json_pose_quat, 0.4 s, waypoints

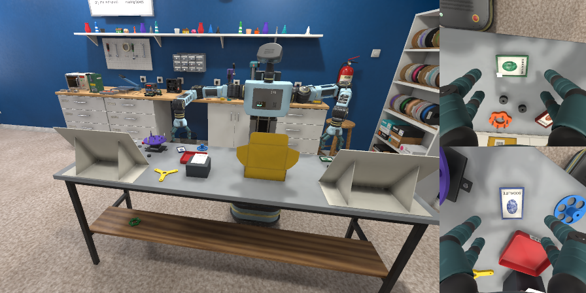R 350 -547 104, 2 2 -100, -50 87 0, 88, tips 19 -52 131, 19 52 131, -19 52 131, -19 -52 131. L 292 407 101, -1 0 -100, -9 100 0, 87, tips 18 52 131, 19 -52 131, -19 -52 131, -19 52 131. Base. Camera 1589 -95 637, -90 -14 -42, -16 99 2
{"right": {"position": [0.350, -0.547, 0.104], "rotation": [0.013, -0.259, 0.966, 0.005], "gripper": 0.088, "thumb": [0.019, -0.052, 0.131], "index": [0.019, 0.052, 0.131], "middle": [-0.019, 0.052, 0.131], "ring": [-0.019, -0.052, 0.131]}, "left": {"position": [0.292, 0.407, 0.101], "rotation": [0.003, 0.043, -0.999, 0.001], "gripper": 0.087, "thumb": [0.018, 0.052, 0.131], "index": [0.019, -0.052, 0.131], "middle": [-0.019, -0.052, 0.131], "ring": [-0.019, 0.052, 0.131]}, "base": [0.000, 0.000, 0.000]}

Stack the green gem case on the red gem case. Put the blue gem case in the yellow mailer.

{"right": {"position": [0.343, -0.560, 0.101], "rotation": [-0.001, -0.266, 0.964, 0.000], "gripper": 0.089, "index": [0.019, 0.053, 0.131]}, "left": {"position": [0.293, 0.407, 0.101], "rotation": [0.003, 0.043, -0.999, 0.000], "gripper": 0.088}}
